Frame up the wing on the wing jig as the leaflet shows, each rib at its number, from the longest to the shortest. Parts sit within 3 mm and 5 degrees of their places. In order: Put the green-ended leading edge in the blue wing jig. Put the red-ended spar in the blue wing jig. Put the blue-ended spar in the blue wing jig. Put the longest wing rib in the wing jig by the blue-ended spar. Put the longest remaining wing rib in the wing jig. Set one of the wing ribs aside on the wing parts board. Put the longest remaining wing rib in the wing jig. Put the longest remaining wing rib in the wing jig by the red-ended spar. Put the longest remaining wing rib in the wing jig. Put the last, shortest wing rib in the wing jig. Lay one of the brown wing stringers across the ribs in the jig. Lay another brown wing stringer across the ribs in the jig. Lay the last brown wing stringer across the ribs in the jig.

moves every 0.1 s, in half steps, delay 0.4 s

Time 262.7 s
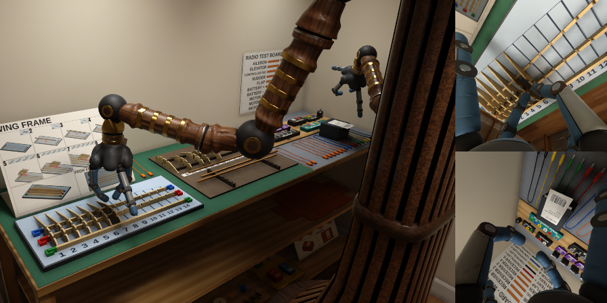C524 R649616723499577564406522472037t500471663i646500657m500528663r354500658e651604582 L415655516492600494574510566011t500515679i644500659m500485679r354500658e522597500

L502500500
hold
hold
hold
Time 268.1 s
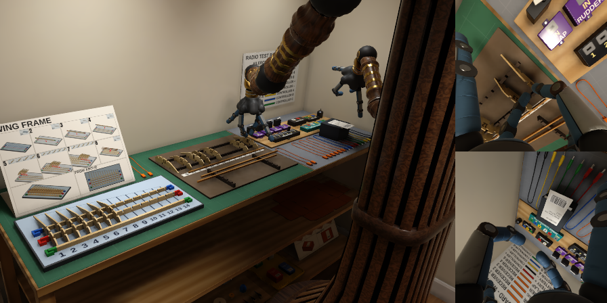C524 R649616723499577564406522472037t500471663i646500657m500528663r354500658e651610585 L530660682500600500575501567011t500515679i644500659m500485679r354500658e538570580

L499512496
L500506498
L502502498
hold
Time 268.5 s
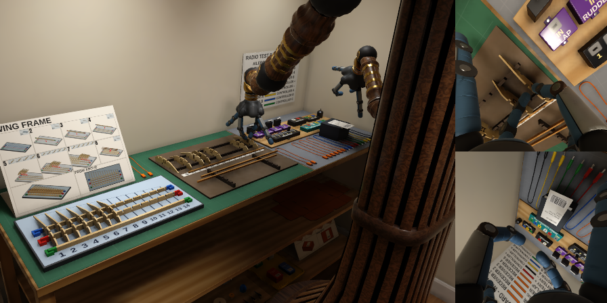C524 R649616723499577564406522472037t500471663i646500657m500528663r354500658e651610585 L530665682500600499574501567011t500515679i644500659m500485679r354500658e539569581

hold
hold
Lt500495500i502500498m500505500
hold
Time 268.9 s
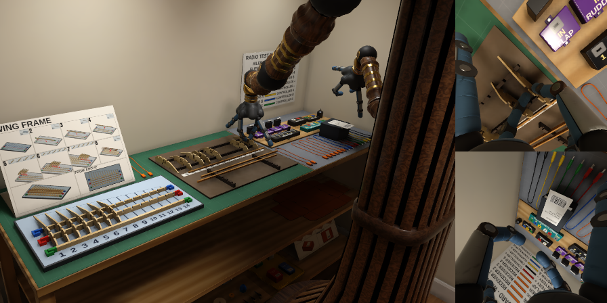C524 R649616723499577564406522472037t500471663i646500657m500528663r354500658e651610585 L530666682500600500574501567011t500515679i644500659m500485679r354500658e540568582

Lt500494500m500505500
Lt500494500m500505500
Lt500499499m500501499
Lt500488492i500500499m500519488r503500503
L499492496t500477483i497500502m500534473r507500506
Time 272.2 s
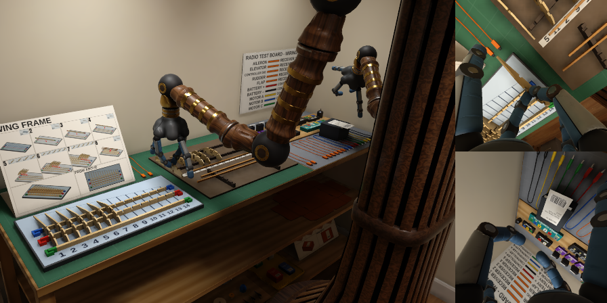C524 R649616723499577564406522472037t500471663i646500657m500528663r354500658e651610585 L451650565500600500574500568000t500507678i621500675m500491678r384500677e535606509

L430498395
L435502402
L444510414
L459520435
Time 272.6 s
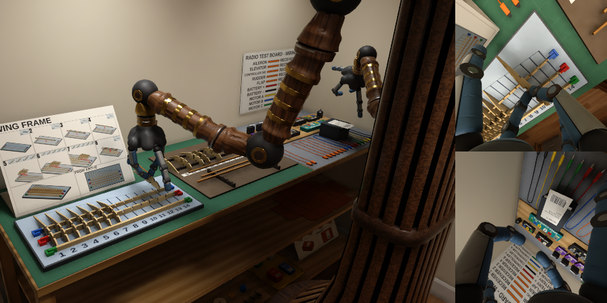C524 R649616723499577564406522472037t500471663i646500657m500528663r354500658e651610585 L434650541500600500573500568000t500507678i621500675m500491678r384500677e528605505

L478530464
L493530487
L500522498
L502510502
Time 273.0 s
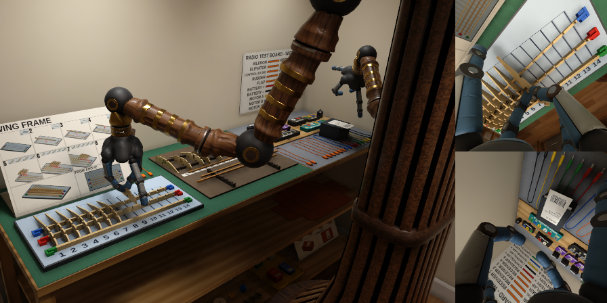C524 R649616723499577564406522472037t500471663i646500657m500528663r354500658e651610585 L422653523501600500573500568000t500507678i621500675m500491678r384500677e521603501

L502502502
hold
hold
hold
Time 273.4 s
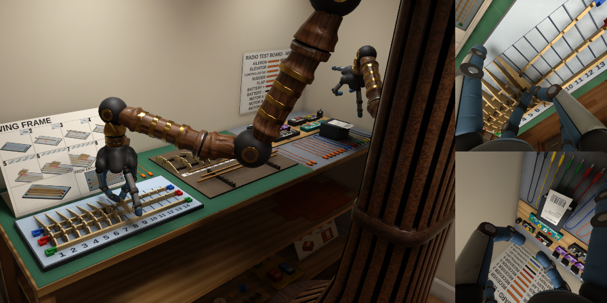C524 R649616723499577564406522472037t500471663i646500657m500528663r354500658e651610585 L420658521500600499573500568000t500507678i621500675m500491678r384500677e521603501

hold
hold
L504498501
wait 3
L500506502497502505500
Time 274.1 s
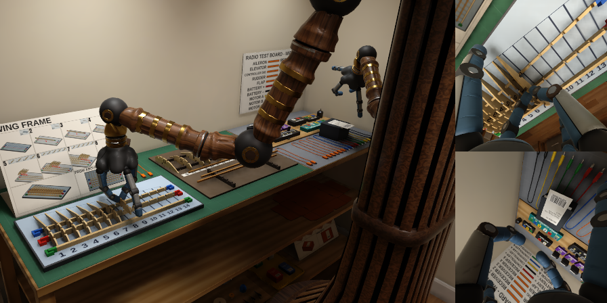C524 R649616723499577564406522472037t500471663i646500657m500528663r354500658e651610585 L421658521500600499573501568000t500507678i621500675m500491678r384500677e522603501

L501514504494506510500
L502518502496504509500
L504516499
L502512500
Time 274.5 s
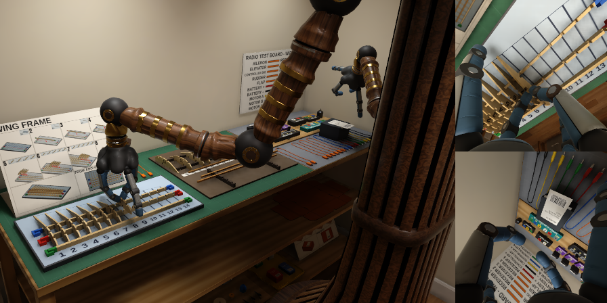C524 R649616723499577564406522472037t500471663i646500657m500528663r354500658e651610585 L421659521499600499573501568000t500507678i621500675m500491678r384500677e523603501

L502508500
L502504500
L502502502
L500502498
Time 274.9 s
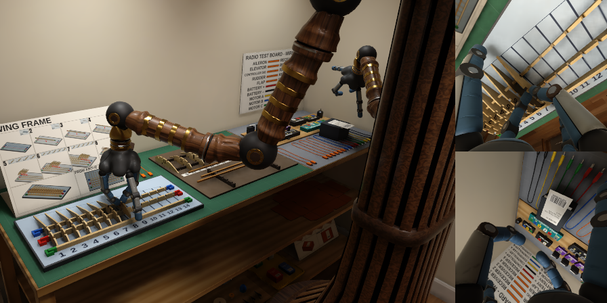C524 R649616723499577564406522472037t500471663i646500657m500528663r354500658e651610585 L421663522495600497575506566000t500507678i621500675m500491678r384500677e525604501

L501502494
L502504498
L500506502
L500506502t500472479i499500500m500542462
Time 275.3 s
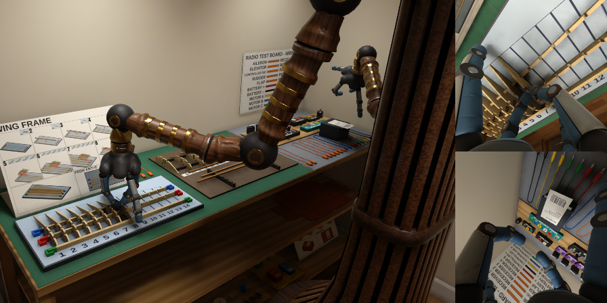C524 R649616723499577564406522472037t500471663i646500657m500528663r354500658e651610585 L421664522495600497574506567000t500507677i621500675m500491678r384500677e526604501

L502504500
L502498500i498500500
L502496500i497500501
L502496498i496500502
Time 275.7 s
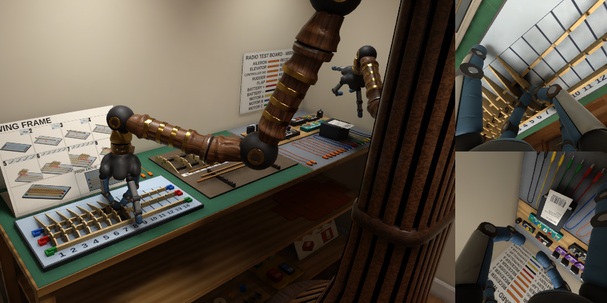C524 R649616723499577564406522472037t500471663i646500657m500528663r354500658e651610585 L421665522495600497574506566000t500507678i621500675m500491678r384500677e526604501

hold
hold
L502498500
Lt500479485m500534473
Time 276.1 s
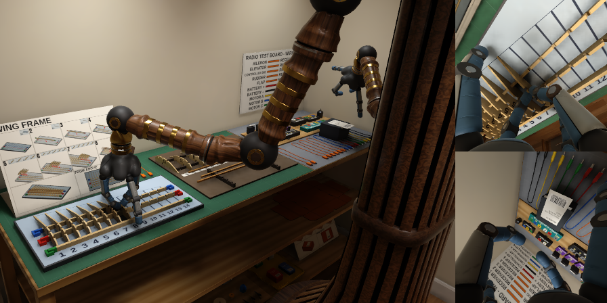C524 R649616723499577564406522472037t500471663i646500657m500528663r354500658e651610585 L421665522495600497574506566000t500507678i618500676m500491678r384500677e526604501

Lt500492496m500513493
Lt500501500m500499500
Lt500501500m500499500
Lt500501499m500498499
Lt500501499m500498499
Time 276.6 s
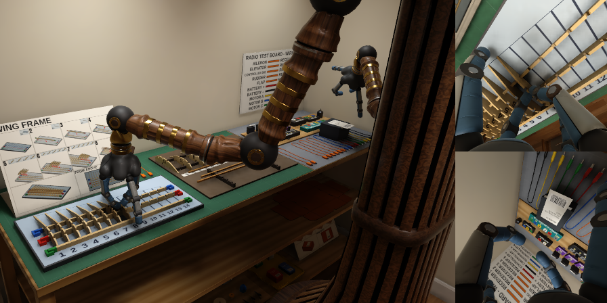C524 R649616723499577564406522472037t500471663i646500657m500528663r354500658e651610585 L421665522495600497574506566000t500508678i616500677m500491678r384500677e526604501

Lt500502499
hold
Li504500498r496500498
L502494500t500502501i517500491m500499501r485500492
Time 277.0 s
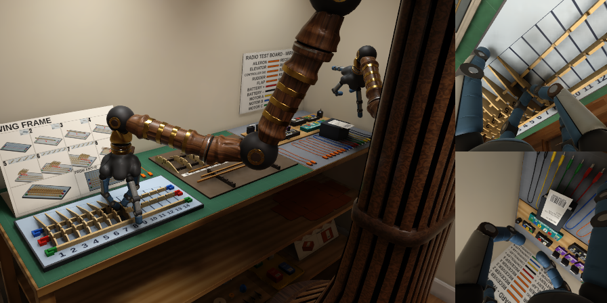C524 R649616723499577564406522472037t500471663i646500657m500528663r354500658e651610585 L421665522495600497574506566003t500511678i616500677m500488678r384500677e526604501

L502490500t500502501i523500486r479500488
L502484500i520500486m500498501r480500488
L502480498i513500490r484500489
L500474498i509500493r490500492
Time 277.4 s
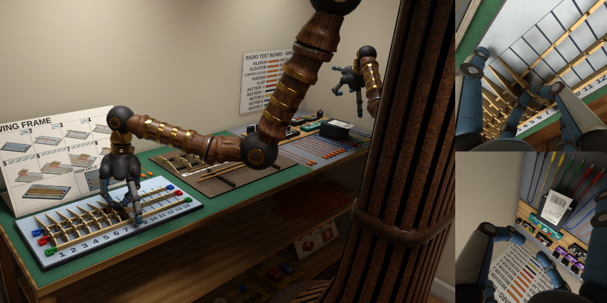C524 R649616723499577564406522472037t500471663i646500657m500528663r354500658e651610585 L421665522495600497574506566006t500512678i621500675m500487678r380500675e526604501

L503470503t500501500i506500495r494500495
L517466521i503500497
L533466540r496500496
L549476563r498500498
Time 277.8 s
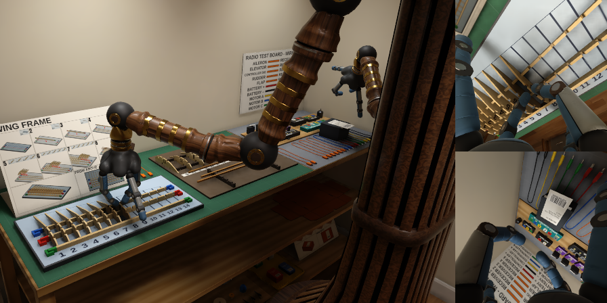C524 R649616723499577564406522472037t500471663i646500657m500528663r354500658e651610585 L421661522494600497574506566009t500514679i642500660m500485679r357500660e525604501

L564486584500500498500r498500498
L572494595i501500500r497500497
L575498600
L578500602502500498500
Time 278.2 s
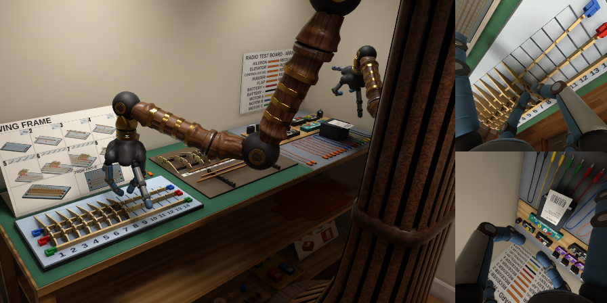C524 R649616723499577564406522472037t500471663i646500657m500528663r354500658e651610585 L427654530494600497574506566010t500515678i645500658m500485679r356500660e529605503

L578500604
L578500602503500495500
L576498602e503498514
L573498601503500497500
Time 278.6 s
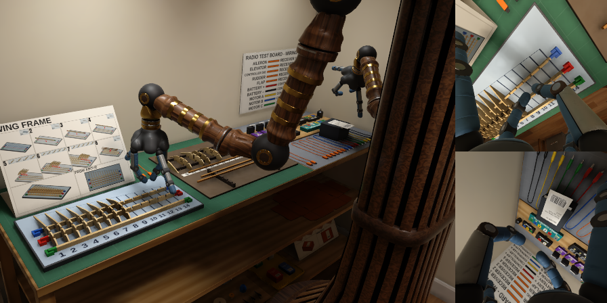C524 R649616723499577564406522472037t500471663i646500657m500528663r354500658e651610585 L443653552495600496574506567010t500515678i646500657m500485679r356500660e536607507

L575500600
L576500602503502497500
L574498603503502495500
L570498605
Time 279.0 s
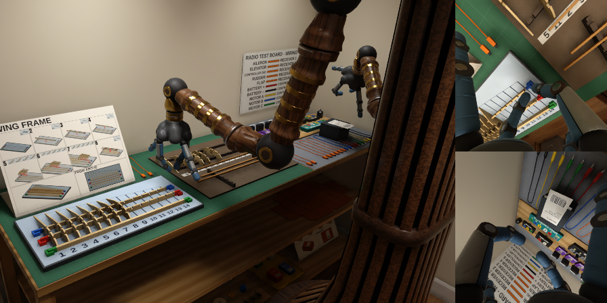C524 R649616723499577564406522472037t500471663i646500657m500528663r354500658e651610585 L460653575497600497574504567010t500515678i646500658m500485679r357500660e538607510

L559498608503500497500
L526498611
L494498612
L463502594e431458568
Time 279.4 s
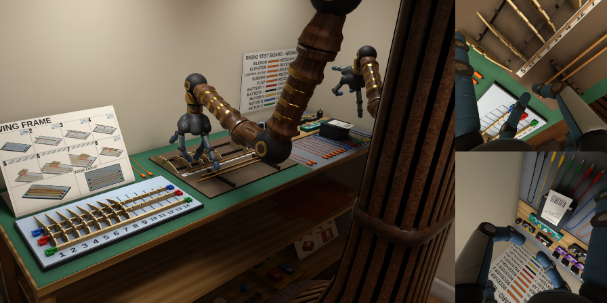C524 R649616723499577564406522472037t500471663i646500657m500528663r354500658e651610585 L476654599499600498575502566010t500515678i646500658m500485679r357500660e536605517

L448508571504500499500e438458555
L456518540
L475526518
L491524504
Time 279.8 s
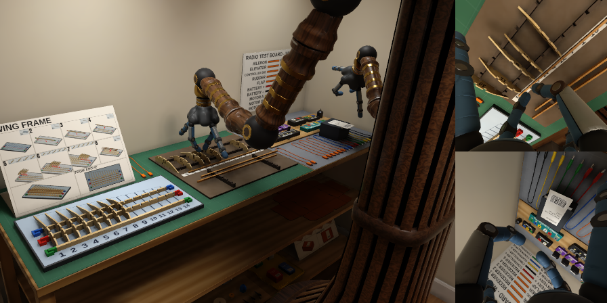C524 R649616723499577564406522472037t500471663i646500657m500528663r354500658e651610585 L477654623499600498575502566010t500515678i646500658m500485679r357500660e525598532

L496512499
hold
L497500497
hold
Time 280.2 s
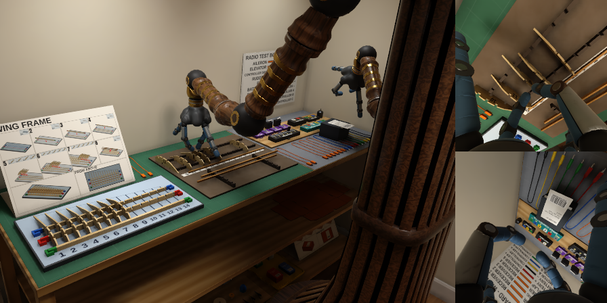C524 R649616723499577564406522472037t500471663i646500657m500528663r354500658e651610585 L471659629500600499575501567010t500515678i646500658m500485679r357500660e519594537

hold
hold
hold
hold
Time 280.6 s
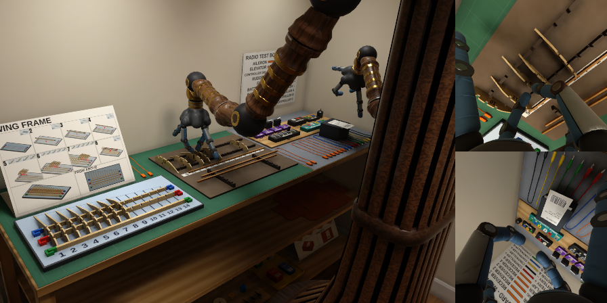C524 R649616723499577564406522472037t500471663i646500657m500528663r354500658e651610585 L471660629500600499575501567010t500515678i646500658m500485679r357500660e520594537

L499500496
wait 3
L500508498
L500518498
L500522498
L500518498
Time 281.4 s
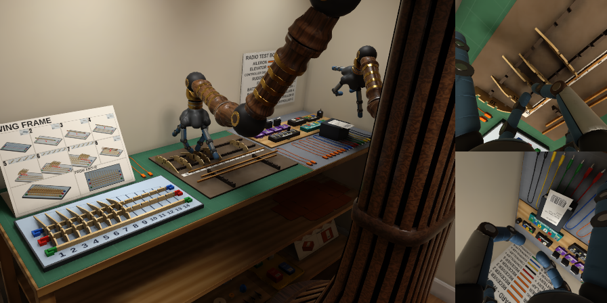C524 R649616723499577564406522472037t500471663i646500657m500528663r354500658e651610585 L471660629500600500575501567010t500515678i646500658m500485679r357500660e520594537

L499514496
L499508496
L500504498
hold
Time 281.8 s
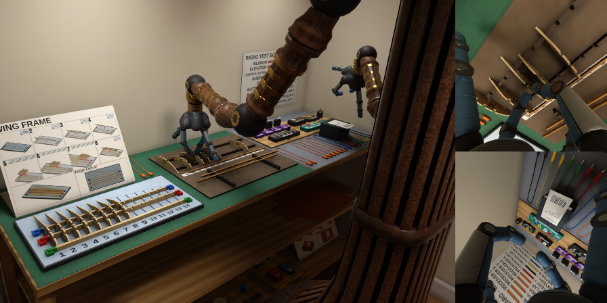C524 R649616723499577564406522472037t500471663i646500657m500528663r354500658e651610585 L471664629500600499575501567010t500515678i646500658m500485679r357500660e520594537

hold
hold
Lt500496500m500505500r497500498
hold
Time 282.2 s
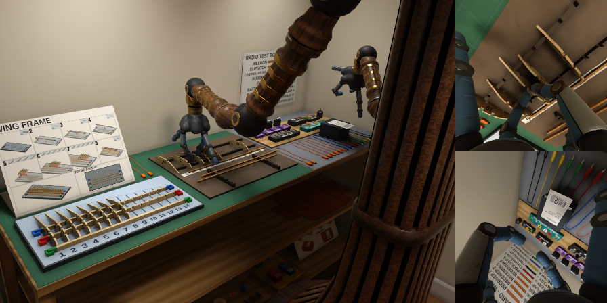C524 R649616723499577564406522472037t500471663i646500657m500528663r354500658e651610585 L471666629500600499575501567010t500515678i646500658m500485679r357500660e520594537

Lt500496500m500505500
Lt500496500m500506499
Lt500497500m500503499
Lt500489493i498500502m500517489r503500503
Lt500478484i495500505m500533475r507500506
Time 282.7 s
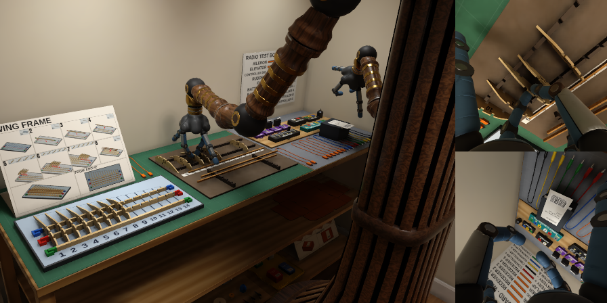C524 R649616723499577564406522472037t500471663i646500657m500528663r354500658e651610585 L471666629500600500575501567003t500511679i646500658m500489679r355500658e520594537

Lt500470476i492500507m500543461r508500506
Lt500471477i492500507m500541463r508500506
Li492500506m500542463r508500506
L501490496t500472478i491500506r508500505
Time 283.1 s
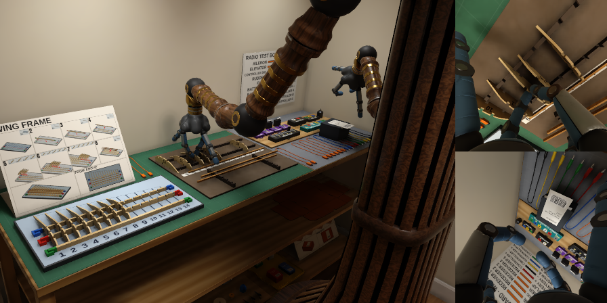C524 R649616723499577564406522472037t500471663i646500657m500528663r354500658e651610585 L471666629500600499575501567000t500509678i644500659m500492678r357500660e520594537

L501478496i493500505r508500505
L501462496i492500505r508500505
L505444493i492500505r508500505
L521440475i494500503r508500505
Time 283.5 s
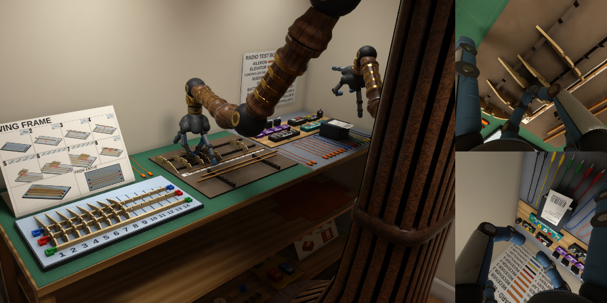C524 R649616723499577564406522472037t500471663i646500657m500528663r354500658e651610585 L471665629500600500575501567000t500508677i634500668m500492678r367500667e520594537

L546448447i495500503r509500504
L551466417
L537486391i495500502r505500502
L504498380i498500501
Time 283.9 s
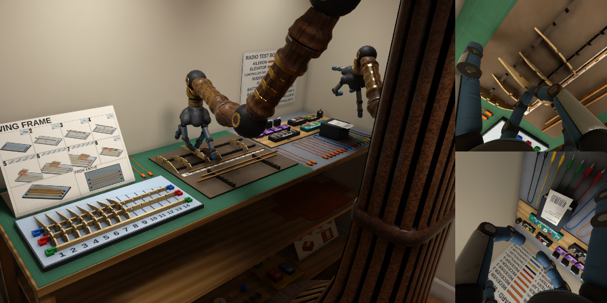C524 R649616723499577564406522472037t500471663i646500657m500528663r354500658e651610585 L473655627499600500575500567000t500508677i625500673m500492678r376500673e522596535

L467502380498498498500
L442502386i497500501r501500501
L429502391i498500501
L425502392
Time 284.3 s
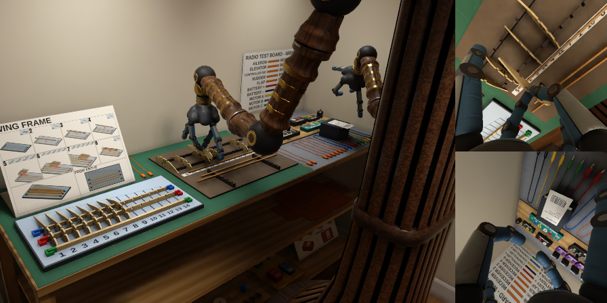C524 R649616723499577564406522472037t500471663i646500657m500528663r354500658e651610585 L479650605499600501575500567000t500508677i620500676m500492678r383500676e535604519

L425500392i498500501
L427500391498498500500
L427500391
L427500391498498500500
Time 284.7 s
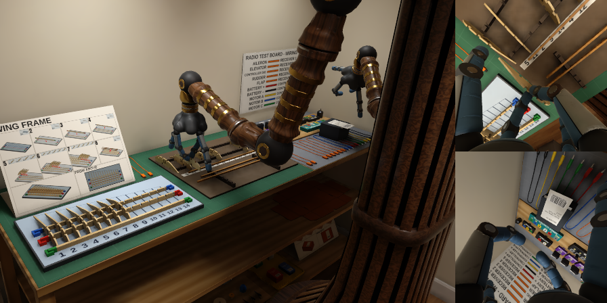C524 R649616723499577564406522472037t500471663i646500657m500528663r354500658e651610585 L465650581500600500574500567000t500508677i619500676m500492678r384500677e538607512

L425500394e471494480
L428500395e467494479
L428500395
L434504404
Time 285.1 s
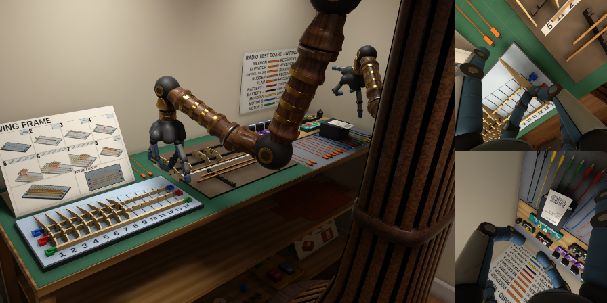C524 R649616723499577564406522472037t500471663i646500657m500528663r354500658e651610585 L449650558500600500574500568000t500508677i617500677m500492678r384500677e536607507

L443512416
L460520439
L480530465
L493528485
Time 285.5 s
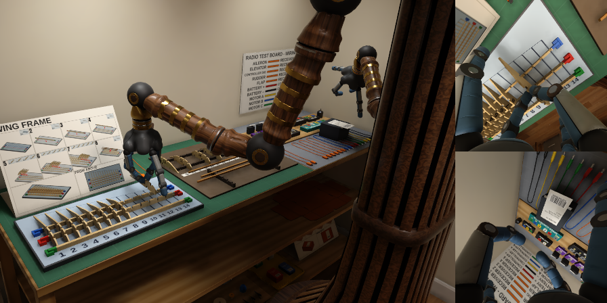C524 R649616723499577564406522472037t500471663i646500657m500528663r354500658e651610585 L433651535501600500573500568000t500508677i617500677m500492678r384500677e529605503

L499518496
L502508502
L502502502
hold
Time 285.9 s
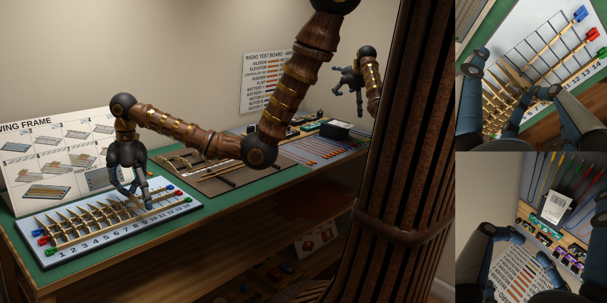C524 R649616723499577564406522472037t500471663i646500657m500528663r354500658e651610585 L427657526501600500573500568000t500508677i616500677m500492678r384500677e526604502

hold
hold
hold
L502498502
L504498501
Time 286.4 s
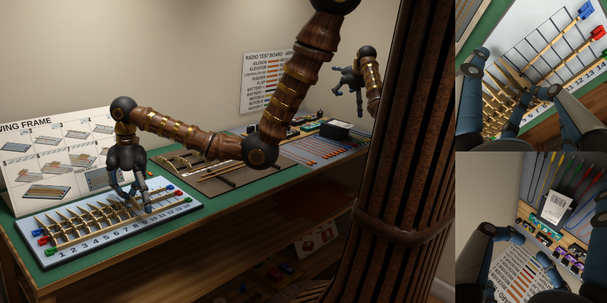C524 R649616723499577564406522472037t500471663i646500657m500528663r354500658e651610585 L427659526500600499573500568000t500508677i616500677m500492678r384500677e526604502

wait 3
L500506500497502505500
L500512502492504510500
L502514502
L502514500
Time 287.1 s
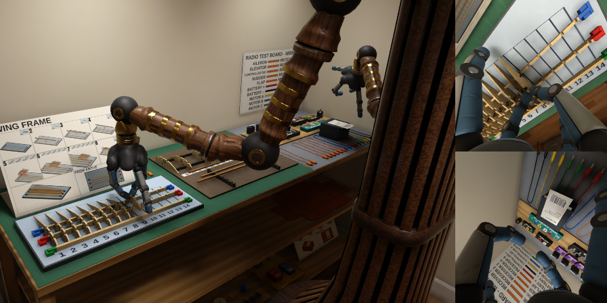C524 R649616723499577564406522472037t500471663i646500657m500528663r354500658e651610585 L427659527500600499573500568000t500508677i616500677m500492678r384500677e527604502

L500512498500500502500
L500508498
L502504500
L502502502
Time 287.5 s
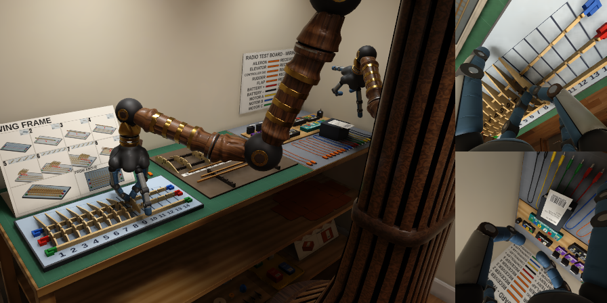C524 R649616723499577564406522472037t500471663i646500657m500528663r354500658e651610585 L427661527496600496574506567000t500508677i616500677m500492678r384500677e529605502

L502502498
L501504494
L501504496
L502504502
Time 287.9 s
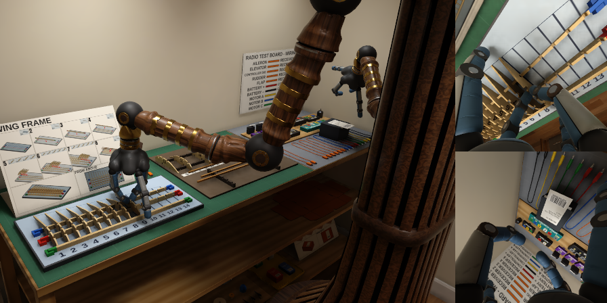C524 R649616723499577564406522472037t500471663i646500657m500528663r354500658e651610585 L427663527495600496574506567000t500508677i616500677m500492678r384500677e530605502

L502506502
L502506500
L502500498
L502496498
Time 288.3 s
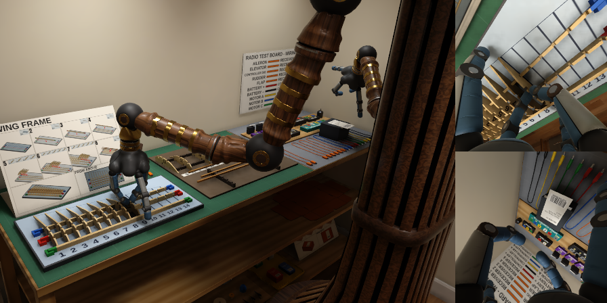C524 R649616723499577564406522472037t500471663i646500657m500528663r354500658e651610585 L427664527495600496574506567000t500508677i616500677m500492678r384500677e530605502

hold
hold
hold
Lt500485490m500524484
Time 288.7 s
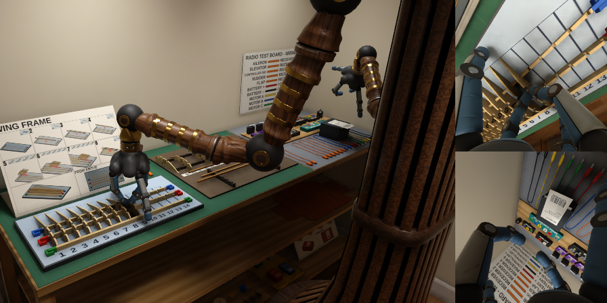C524 R649616723499577564406522472037t500471663i646500657m500528663r354500658e651610585 L427665527495600496574506567000t500508677i616500677m500492678r384500677e530605502

Lt500501500m500501500
Lm500499500
Lt500501500m500498500
Lt500501499m500498499
Lt500502499m500498499
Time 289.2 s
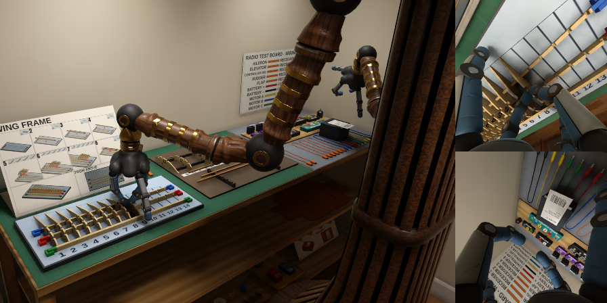C524 R649616723499577564406522472037t500471663i646500657m500528663r354500658e651610585 L427665527495600496574506567000t500510678i616500677m500491678r384500677e530605502

Lt500502499m500498499
Lm500498500
L502496500t500501501i513500493m500497501r486500493
L502492500t500502501i517500490r481500489
